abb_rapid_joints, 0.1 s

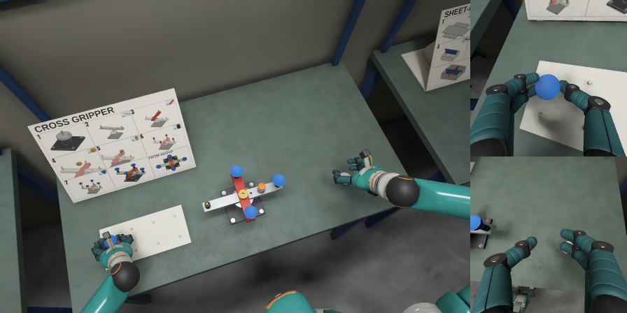R joints 128 98 -123 133 -116 47 -25, 466 -301 171, 62 8 -78, 13 -99 0, 36, tips 0 -27 146, 12 26 146, -12 26 147. L joints 41 84 -48 118 -147 65 -22, 503 427 32, 62 28 -73, 20 -96 -20, 28, tips 0 23 145, 12 -23 146, -12 -22 147. Torso joints 476. Base. Camera 198 133 1108, 39 -13 -91, -30 -95 1
T_ROB_R: MoveAbsJ [128.3,97.5,-123.4,133.1,-116.5,46.6,-25.2], vmax, fine, tool0;
T_ROB_R: g_MoveTo 36.4;
T_ROB_R: Set_thumb [0.0,-27.3,145.7];
T_ROB_R: Set_index [11.5,26.3,146.5];
T_ROB_R: Set_middle [-11.5,26.0,146.6];
T_ROB_L: MoveAbsJ [41.1,83.7,-47.9,118.2,-146.6,65.4,-21.7], vmax, fine, tool0;
T_ROB_L: g_MoveTo 27.8;
T_ROB_L: Set_thumb [0.0,22.6,145.3];
T_ROB_L: Set_index [11.5,-22.7,146.2];
T_ROB_L: Set_middle [-11.5,-21.8,146.8];
Set_torso [476.2];
Set_base [0.0,0.0,0.0];

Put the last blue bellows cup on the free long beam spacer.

T_ROB_R: g_MoveTo 36.6;
T_ROB_R: Set_index [11.5,26.0,146.4];
T_ROB_R: Set_middle [-11.5,25.9,146.7];
T_ROB_L: MoveAbsJ [41.2,83.8,-47.9,118.3,-146.4,65.5,-21.8], vmax, fine, tool0;
T_ROB_L: g_MoveTo 12.5;
T_ROB_L: Set_thumb [0.0,19.9,145.0];
T_ROB_L: Set_index [11.5,-21.1,146.0];
T_ROB_L: Set_middle [-11.5,-19.6,146.4];
Set_base [0.1,-0.1,0.0];
